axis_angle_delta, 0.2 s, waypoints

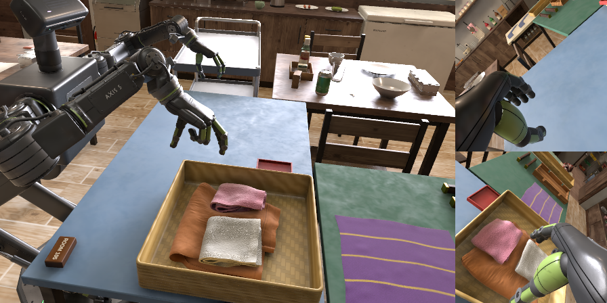R 495 -220 223, 1 0 -100, 100 0 1, 96, tips 15 -12 123, 24 105 124, 7 106 125, -10 40 66, -21 39 60. L 432 397 180, 20 -2 -98, -97 13 -20, 51, tips 15 -14 124, 21 -79 125, 4 -80 125, -13 -81 121, -28 -83 109. Base. Camera 629 -959 667, -7 85 -52, 99 11 5

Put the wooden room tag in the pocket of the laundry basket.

right position: -1.9 -2.1 -0.2; rotation: 0.00 0.00 1.00 7.1; thumb: 0.0 0.0 0.1; index: 0.0 0.0 0.0; middle: 0.0 0.0 0.0; ring: 0.0 0.0 0.1; little: 0.0 0.0 0.0
left position: 0.0 0.0 0.0; gripper: 5.1; thumb: 0.0 0.0 0.0; index: 0.0 0.1 0.0; middle: 0.0 0.1 0.0; ring: 0.0 0.0 0.0; little: 0.0 0.1 0.0
base: 0.0 0.0 0.0
